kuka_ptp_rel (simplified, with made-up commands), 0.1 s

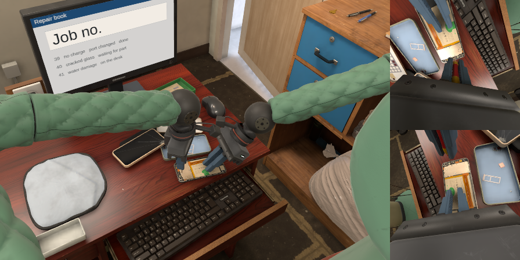R joints 78 63 -112 120 89 -25 -31, 608 -194 21, 15 66 -74, 97 -22 0, 13. L joints 87 17 -109 106 81 -71 135, 630 -114 58, 0 0 -100, -68 73 0, 13. Torso joints 671. Base. Camera 95 211 824, 58 -40 -71, -53 -85 4

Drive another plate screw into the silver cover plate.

R: GRIP(13.4)
L: PTP_REL {A1 0.00, A2 -0.11, A3 -0.09, A4 -0.01, A5 -0.23, A6 -0.06, A7 0.24}
L: GRIP(0.0)
